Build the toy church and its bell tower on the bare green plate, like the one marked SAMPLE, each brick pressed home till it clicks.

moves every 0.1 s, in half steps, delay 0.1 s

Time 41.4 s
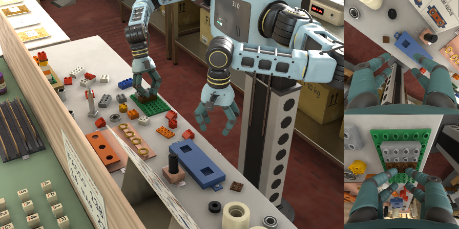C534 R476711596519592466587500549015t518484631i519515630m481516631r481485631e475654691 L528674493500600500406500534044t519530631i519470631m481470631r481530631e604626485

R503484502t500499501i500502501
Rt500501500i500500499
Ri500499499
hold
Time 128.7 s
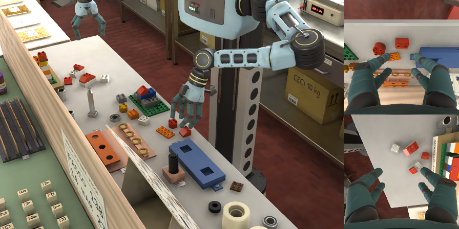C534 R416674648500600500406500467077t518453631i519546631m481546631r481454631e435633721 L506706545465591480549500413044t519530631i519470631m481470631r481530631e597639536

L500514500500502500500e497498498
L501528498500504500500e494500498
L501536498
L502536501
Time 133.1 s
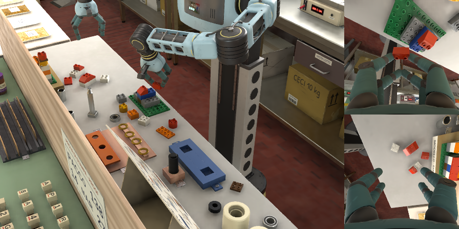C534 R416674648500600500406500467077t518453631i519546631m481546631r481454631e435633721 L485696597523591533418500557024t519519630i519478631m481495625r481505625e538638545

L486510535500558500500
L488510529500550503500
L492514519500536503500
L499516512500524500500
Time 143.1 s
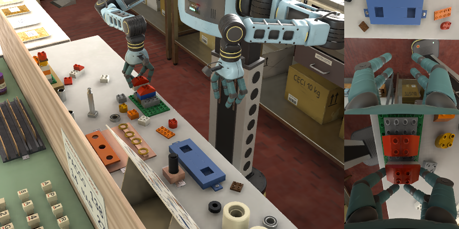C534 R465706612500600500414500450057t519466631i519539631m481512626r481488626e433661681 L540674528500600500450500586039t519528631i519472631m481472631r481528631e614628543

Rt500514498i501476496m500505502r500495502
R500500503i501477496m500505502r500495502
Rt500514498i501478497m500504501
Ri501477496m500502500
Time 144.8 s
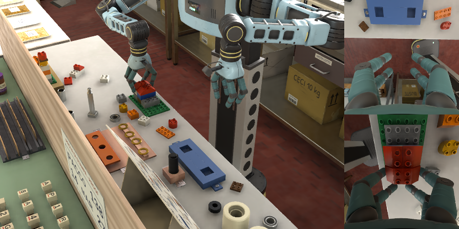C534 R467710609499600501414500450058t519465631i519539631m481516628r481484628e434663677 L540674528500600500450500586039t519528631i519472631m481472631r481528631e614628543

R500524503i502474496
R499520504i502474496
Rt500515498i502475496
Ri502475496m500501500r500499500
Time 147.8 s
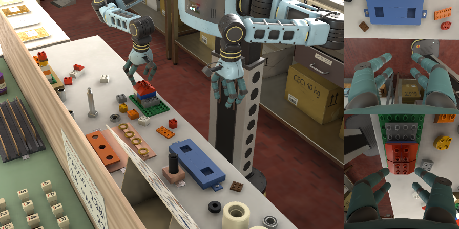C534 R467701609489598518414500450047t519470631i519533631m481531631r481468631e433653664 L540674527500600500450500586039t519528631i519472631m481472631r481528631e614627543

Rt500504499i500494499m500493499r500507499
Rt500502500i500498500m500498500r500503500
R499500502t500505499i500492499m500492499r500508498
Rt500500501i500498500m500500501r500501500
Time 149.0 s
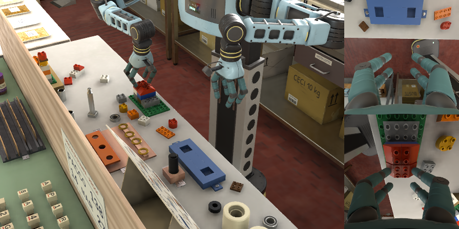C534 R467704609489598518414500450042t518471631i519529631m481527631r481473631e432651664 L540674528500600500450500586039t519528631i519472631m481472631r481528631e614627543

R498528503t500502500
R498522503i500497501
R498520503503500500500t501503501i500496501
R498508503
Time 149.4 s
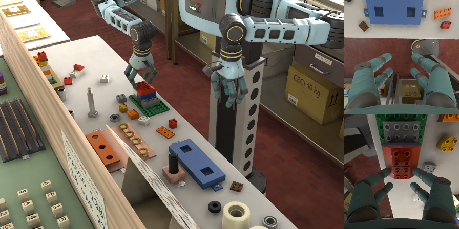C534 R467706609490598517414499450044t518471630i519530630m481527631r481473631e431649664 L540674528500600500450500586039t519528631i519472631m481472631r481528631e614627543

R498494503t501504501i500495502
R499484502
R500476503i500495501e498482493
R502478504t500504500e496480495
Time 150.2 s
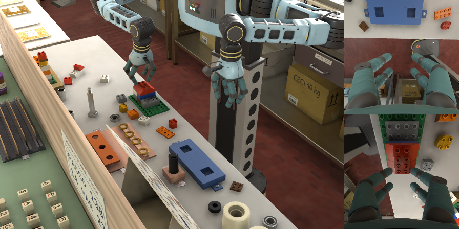C534 R467702609489598518414500450037t519474631i519526631m481527631r481473631e431646663 L540674528500600500450500586039t519528631i519472631m481472631r481528631e614627543

hold
hold
hold
R499500504
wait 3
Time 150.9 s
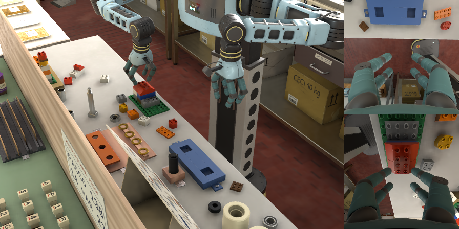C534 R467702609489598518414500450039t519472631i519527631m481527631r481473631e431646663 L540674528500600500450500586039t519528631i519472631m481472631r481528631e614627543

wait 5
R500498503
R500494503500498500500
R498482499503494502500e499480489
R496470489506486505500e501462473
R487466465513470510500e511440443
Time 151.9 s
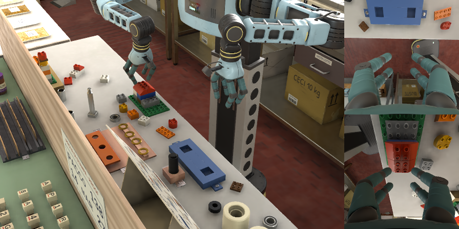C534 R466699608487597519416500446039t519472631i519527631m481527631r481473631e431643661 L540674528500600500450500586039t519528631i519472631m481472631r481528631e614627543

R480470438517456514500t500507500i500494500m500493500r500505500e528424415
R474478419521446519500t500513500i500488500m500487500r500511500e546420402 Le498500499
R472484412520442523500i500488500r500511500e559438401
R474488416517444524500i500495500m500494500r500504501e561444418
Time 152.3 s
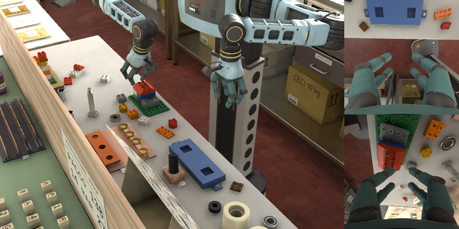C534 R461695595470592525436500423019t519483632i519518631m481518631r481481631e438630645 L540674528500600500450500586039t519528631i519472631m481472631r481528631e614627543

R477494429514450521500i500496500m500497500r500505500e557462433 Le498500499
R482496445508462516500t500504499i500496499m500495499r500504499
R487496462504476511500t500501500i500498500m500499500r500503500
R493500479501486506500
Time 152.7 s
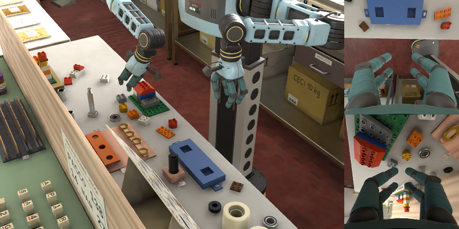C534 R458694583454586522457501410011t519487631i519514631m481514631r481485631e447625635 L540674528500600500450500586039t519528631i519472631m481472631r481528631e614627543

Rm500501500
R500500500499498502500
hold
hold
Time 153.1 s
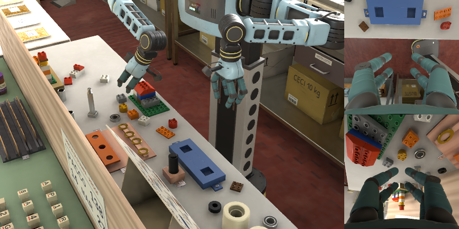C534 R457694582453586521460500408012t519486631i519515631m481514631r481485631e447625634 L540674528500600500450500586039t519528631i519472631m481472631r481528631e614627543

hold
B499495500
B498487500
B496477500
B494467500
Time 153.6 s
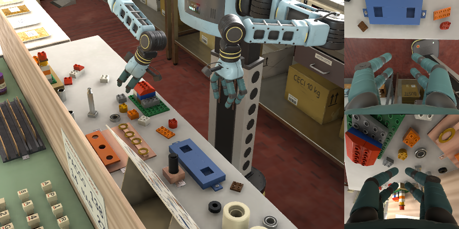C534 R456694583452585521460501408012t519486631i519515631m481514631r481485631e446625637 L539674529500600501450499586039t519528631i519472631m481472631r481528631e613627545

B493458500
B492451500
B490445500
B489441500
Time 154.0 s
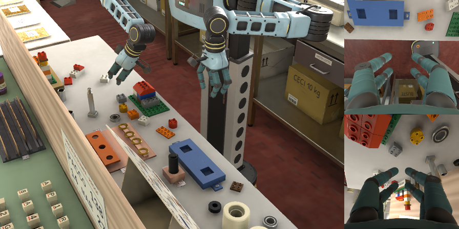C534 R446694599453586521460500408012t519486631i519515631m481514631r481485631e435624651 L528674545500600500450500586039t519528631i519472631m481472631r481528631e602627560

B489437500
B489435500
B488434500
B488434500
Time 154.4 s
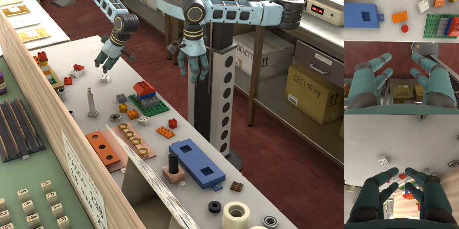C534 R428694624453586521460500408012t519486631i519515631m481514631r481485631e416625680 L510674570500600500450500586039t519528631i519472631m481472631r481528631e583627589

B489436500
B490440500
B490445500
B491452501
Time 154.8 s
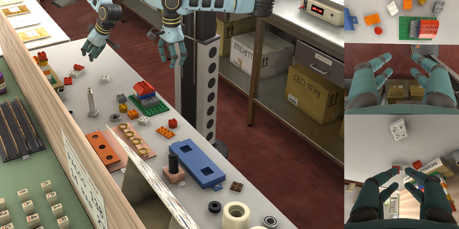C534 R412694648453586521460500408012t519486631i519515631m481514631r481485631e400625702 L494674594500600500450500586039t519528631i519472631m481472631r481528631e567627611

B493459501
B494467500
B496476500
B498485500
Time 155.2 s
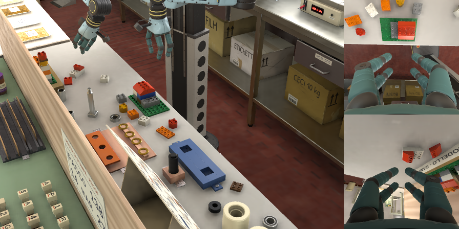C534 R402694662453586521460500408012t519486631i519515631m481514631r481485631e392625715 L484674608500600500450500586039t519528631i519472631m481472631r481528631e559627624

hold
hold
hold
hold
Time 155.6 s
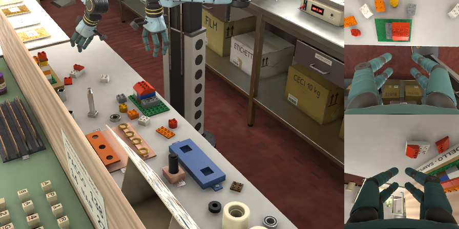C534 R401694663453586521460500408012t519486631i519515631m481514631r481485631e391625716 L483674609500600500450500586039t519528631i519472631m481472631r481528631e558627625

hold
hold
hold
hold
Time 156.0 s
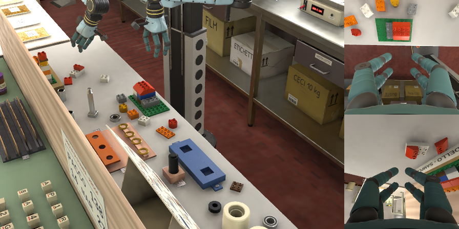C534 R401694664453586521460500408012t519486631i519515631m481514631r481485631e391625716 L483674610500600500450500586039t519528631i519472631m481472631r481528631e558627625

hold
hold
hold
R499500502500498500500
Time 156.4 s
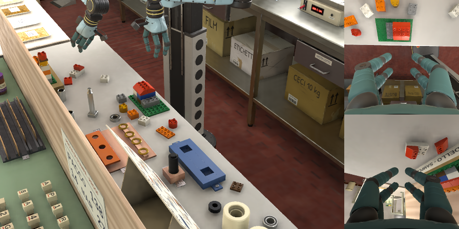C534 R401694663453586521460500408012t519486631i519515631m481514631r481485631e391625716 L483674609500600500450500586039t519528631i519472631m481472631r481528631e558627625

R495504486501488506500
R490510467503476512500
R485518445505462519500
R478526430506450525500
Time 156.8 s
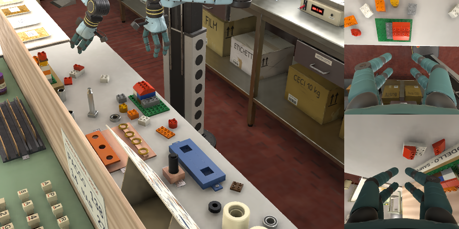C534 R399695659447583517469500405012t519486631i519515631m481514631r481485631e395625713 L483674610500600500450500586039t519528631i519472631m481472631r481528631e558627625

R476530420505444529500
R476530420501442531500
R480528431498446529500
R483528446497454523500
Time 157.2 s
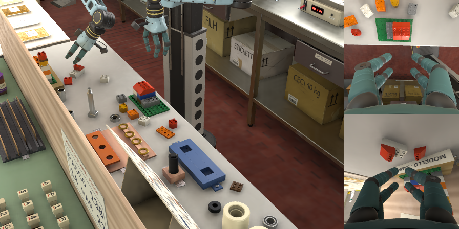C534 R395701644430572499502501400012t519486631i519515631m481514631r481485631e403629707 L483674609500600500450500586039t519528631i519472631m481472631r481528631e558627625

R490526467496468515500
R494524482495480509500e504522498
Re500518500
R500506500499496502500
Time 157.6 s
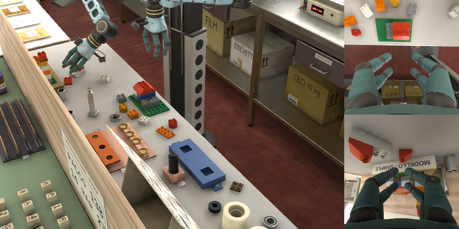C534 R393705638425565485519500402012t519486631i519515631m481514631r481485631e405631706 L483674609500600500450500586039t519528631i519472631m481472631r481528631e558627625

hold
hold
hold
R492502501
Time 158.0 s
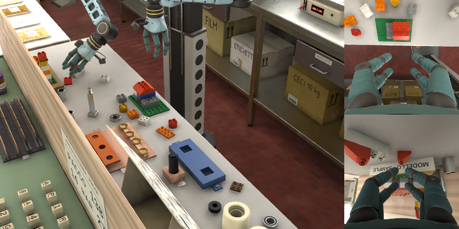C534 R393706637425564484521500402012t519486631i519515631m481514631r481485631e405632706 L483674609500600500450500586039t519528631i519472631m481472631r481528631e558627625

R481506498
R477518497
R477526497e499534502
R486526499e499536504
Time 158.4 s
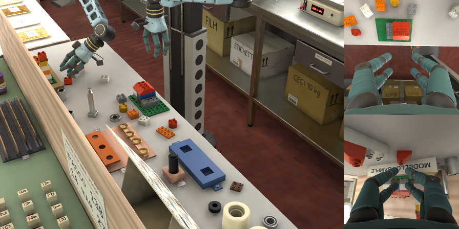C534 R390708636425565484521500402012t519486631i519515631m481514631r481485631e404633706 L483674609500600500450500586039t519528631i519472631m481472631r481528631e558627625

R493522502e500532503
R498512503
R500506503
R506502499
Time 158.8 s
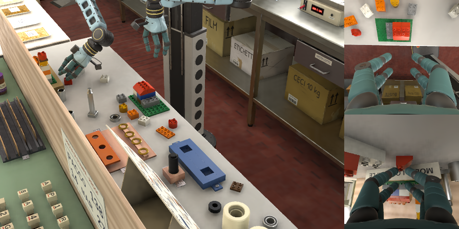C534 R388712636425564484521500402012t519486631i519515631m481514631r481485631e404639707 L483674609500600500450500586039t519528631i519472631m481472631r481528631e558627625

R512500497
R521500493
R527500488
R532500485
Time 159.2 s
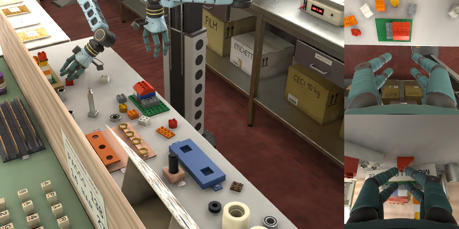C534 R392712634425565484521500402013t519486631i519515631m481514631r481485631e407640706 L483674609500600500450500586039t519528631i519472631m481472631r481528631e558627625

R532498485
R527498488
R519498492e519516495
R510496497e508516499
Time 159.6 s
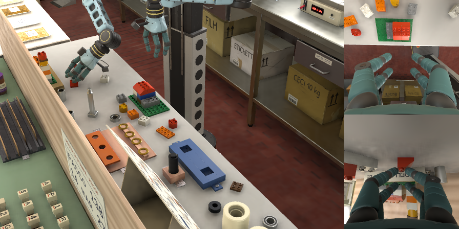C534 R397712632425564484521500402013t519486631i519515631m481514631r481485631e412642704 L483674609500600500450500586039t519528631i519472631m481472631r481528631e558627625

R504492501e500514500
R500488503
R500486503
R499488502
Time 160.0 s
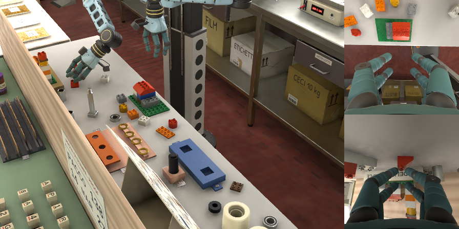C534 R397711631425565484521500402013t519486631i519515631m481514631r481485631e411643704 L483674609500600500450500586039t519528631i519472631m481472631r481528631e558628625

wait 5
R499498504
hold
hold
hold
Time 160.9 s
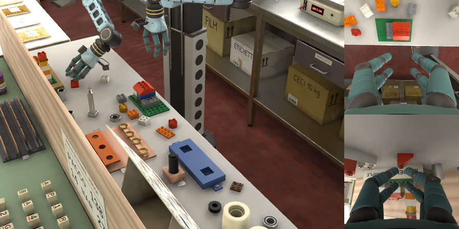C534 R397710631425564484521500402013t519486631i519515631m481514631r481485631e411642704 L483674609500600500450500586039t519528631i519472631m481472631r481528631e558628625

hold
R500496503
R501482506500506500500
R498468509500516500500
R494460524500534500500
R488458541500548497500t500494500i500505500m500505500r500495500
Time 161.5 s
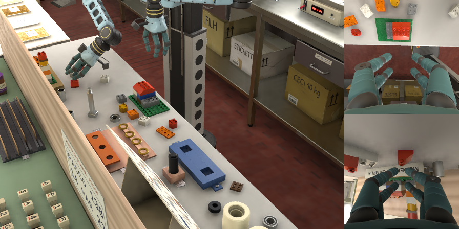C534 R397707632425565487517500402013t519486631i519515631m481514631r481485631e411641704 L483674609500600500450500586039t519528631i519472631m481472631r481528631e558628625

R485466562500558497500t500484500i500516500m500516500r500484500
R479476575500564497500
R477486581500568497500
R478492584500568497500
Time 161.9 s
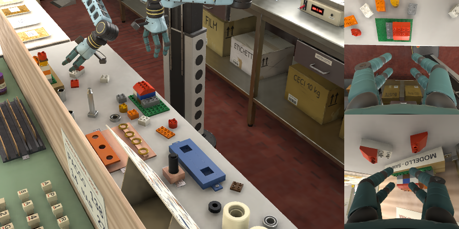C534 R394701641426566512484499401036t519473632i519526631m481526631r481474632e412639704 L483674609500600500450500586039t519528631i519472631m481472631r481528631e558628625

R476496586500568497500
R476498586500568497500
R476500586500568497500e469504517
R478500584500568497500e466490517
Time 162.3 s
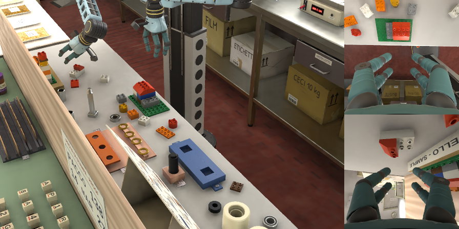C534 R390700658441568544440500420044t519470631i519530631m481530631r481469631e405641707 L483674609500600500450500586039t519528631i519472631m481472631r481528631e558628625

R479500585498568499500e460480519
R479498585498568499500e452472529
R478498584497568498500e448470531
R478498584497568498500e445466541
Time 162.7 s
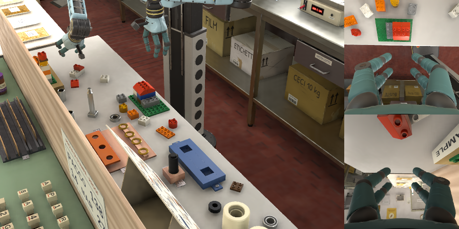C534 R387701672461569561416499446044t519470631i519531631m481530631r481469631e399637710 L483674609500600500450500586039t519528631i519472631m481472631r481528631e558627625

R478498584497570498500e442474549
R479498585498570499500e441476556
R479500585497570500500e440478564
R479500585497568500500e439482574
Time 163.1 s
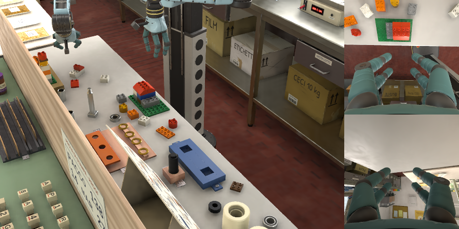C534 R383700686490570570401500486044t519470631i519531631m481530631r481469631e388632719 L483674609500600500450500586039t519528631i519472631m481472631r481528631e558627625

R478500584497568500500
R479500582496568499500
R481500576497562500500
R483498568497554500500
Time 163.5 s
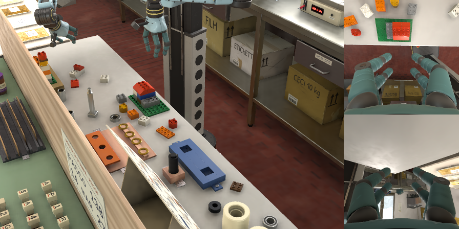C534 R380701701519572566404499528044t519470631i519531631m481530631r481469631e376629734 L483674609500600500450500586039t519528631i519472631m481472631r481528631e558627625

R488498554500540500500
R491500541500528500500
R496500525500516500500
hold
